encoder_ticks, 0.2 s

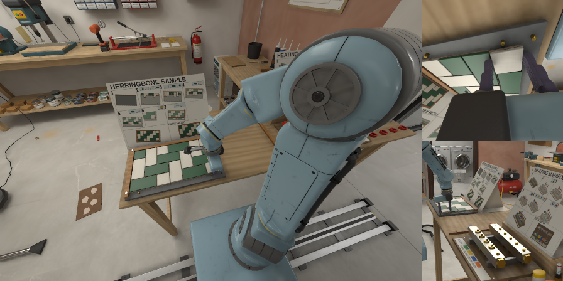R joints 39 5 58 140 -23 38 110, 350 75 35, 9 -2 -100, -100 0 -9, 48. Torso joints 407. Base. Head -15 47. Camera 17 165 534, 66 -17 -73, -25 -97 0
2497,2106,2713,3646,1784,2482,3300,48,407,0,0,2048,1882,2585

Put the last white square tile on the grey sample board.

2495,2106,2712,3645,1782,2482,3302,38,407,0,0,2048,1883,2585
